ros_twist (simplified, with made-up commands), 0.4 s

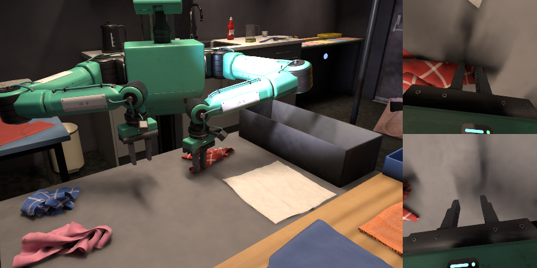R 506 -139 92, -1 1 -100, 35 -94 -1, 40. L 479 55 14, 0 0 -100, 55 -84 0, 21. Base. Camera 1364 -139 534, -90 20 -40, 23 97 -2

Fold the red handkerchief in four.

right_twist: {linear: {x: 0.000, y: 0.000, z: 0.000}, angular: {x: 0.00, y: 0.00, z: 0.00}}
right_gripper: {position: 0.040}
left_twist: {linear: {x: -0.001, y: 0.000, z: 0.000}, angular: {x: -0.01, y: 0.01, z: 0.00}}
left_gripper: {position: 0.007}
cmd_vel: {linear: {x: 0.000, y: 0.000}, angular: {z: 0.000}}
